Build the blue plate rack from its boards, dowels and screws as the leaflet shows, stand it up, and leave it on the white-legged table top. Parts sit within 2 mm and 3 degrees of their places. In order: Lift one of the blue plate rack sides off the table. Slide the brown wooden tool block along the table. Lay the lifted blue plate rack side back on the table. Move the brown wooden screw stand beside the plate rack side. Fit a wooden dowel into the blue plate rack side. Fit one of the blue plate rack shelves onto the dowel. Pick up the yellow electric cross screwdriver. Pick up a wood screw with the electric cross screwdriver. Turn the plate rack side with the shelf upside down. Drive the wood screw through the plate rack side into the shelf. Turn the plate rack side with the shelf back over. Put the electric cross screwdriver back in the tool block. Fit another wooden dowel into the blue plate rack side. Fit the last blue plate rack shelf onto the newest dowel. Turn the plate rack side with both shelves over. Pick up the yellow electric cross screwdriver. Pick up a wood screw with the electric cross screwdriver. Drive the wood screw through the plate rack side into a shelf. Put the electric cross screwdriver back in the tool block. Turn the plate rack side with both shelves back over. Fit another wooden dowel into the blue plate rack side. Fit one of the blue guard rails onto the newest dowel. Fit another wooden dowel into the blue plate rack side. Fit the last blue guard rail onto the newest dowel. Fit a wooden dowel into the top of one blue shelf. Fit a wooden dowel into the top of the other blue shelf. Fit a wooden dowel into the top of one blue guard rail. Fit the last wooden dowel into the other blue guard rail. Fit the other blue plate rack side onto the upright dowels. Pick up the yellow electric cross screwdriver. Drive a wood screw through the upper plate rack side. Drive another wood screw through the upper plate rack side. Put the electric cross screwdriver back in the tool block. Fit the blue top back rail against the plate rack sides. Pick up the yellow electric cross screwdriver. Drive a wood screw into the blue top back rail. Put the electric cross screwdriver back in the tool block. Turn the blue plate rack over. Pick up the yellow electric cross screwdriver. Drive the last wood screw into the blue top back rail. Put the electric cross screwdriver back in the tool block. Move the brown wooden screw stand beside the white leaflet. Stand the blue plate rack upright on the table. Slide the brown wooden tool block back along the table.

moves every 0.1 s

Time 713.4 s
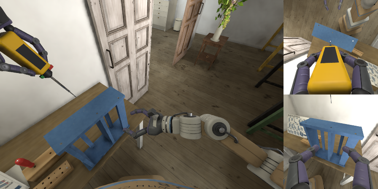C548 R489610310411536528530500595064t500459646i500540646e598600264 L429548319520598509475514404035t500525645i500474646e392486262

L542523486493516515500e542489525
L531523486494515512500
L515514490496509506500
L504504495499503502500
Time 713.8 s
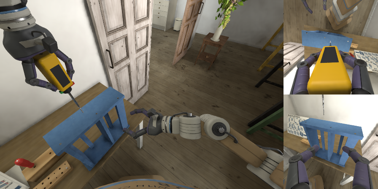C548 R489610310411536528530500595064t500459646i500540646e598600264 L442558314502600498456500410035t500525645i500474646e405483270

hold
L499498498
hold
hold
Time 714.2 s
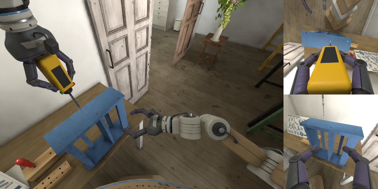C548 R489610310411537528530500595064t500459646i500540646e598600264 L442558314502600499456500410035t500525645i500474646e406483270

B502502497
B509506488
B519512477
B528517467
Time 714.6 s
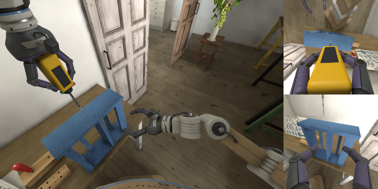C548 R489610311411536528530500595064t500459646i500540646e597600266 L442558315502600499456500410035t500525645i500474646e405484272

B534521460
B536522457
B534521459
B530518464
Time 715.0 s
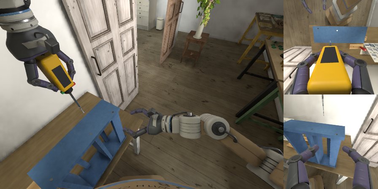C548 R489610310411537528530500595064t500459646i500540646e599600263 L442558314502600498456499410035t500525645i500474646e407483269

B522513474
B512508486
hold
Lt500464482i500553466
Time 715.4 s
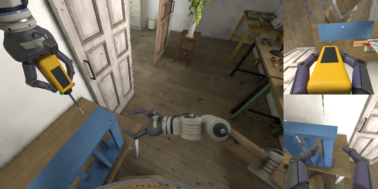C549 R489610309411537528530500595064t500459646i500540646e599600262 L442558313502600499456500410035t500525645i500474646e406483268

hold
hold
hold
hold
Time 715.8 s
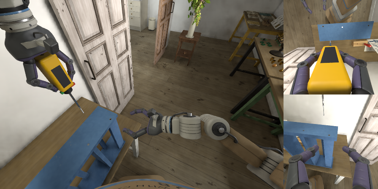C548 R489610310411536528530500595064t500459646i500540646e598600264 L442558314502600499456500410035t500525645i500474646e406483270

hold
hold
hold
hold
